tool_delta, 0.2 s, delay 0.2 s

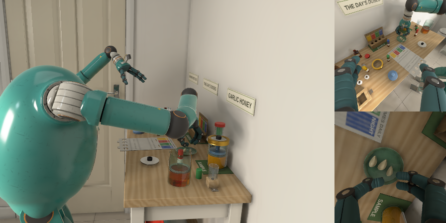R 126 424 1126, 9 99 6, 80 -11 58, 22, tips 0 -20 130, 12 19 131, -12 19 131. L -173 176 1439, 66 63 -41, -56 5 -83, 126, tips 0 75 145, 12 -74 147, -12 -74 147. Base. Camera 466, 1 23 97, 100 -4 0

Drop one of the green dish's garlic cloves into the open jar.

R502495531502500497494t500505500i500496500m500496500 L500500500
